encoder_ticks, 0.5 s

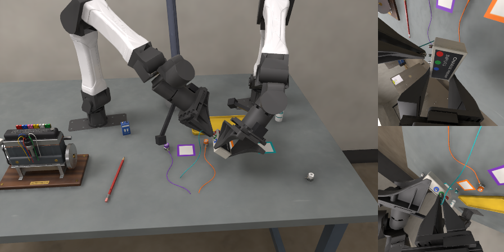R joints 43 1 119 16 64 -82, 355 21 119, 17 75 -64, -63 -42 -65, 5. L joints 22 15 105 28 59 27, 401 50 94, 23 -65 -72, 16 76 -63, 43. Camera 1022 -174 656, -79 16 -59, 21 98 -1
2535,2058,3402,2227,2778,1112,5,2297,2216,3240,2367,2718,2355,43

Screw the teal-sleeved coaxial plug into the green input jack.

2535,2058,3409,2208,2774,1112,3,2297,2216,3240,2367,2718,2355,33
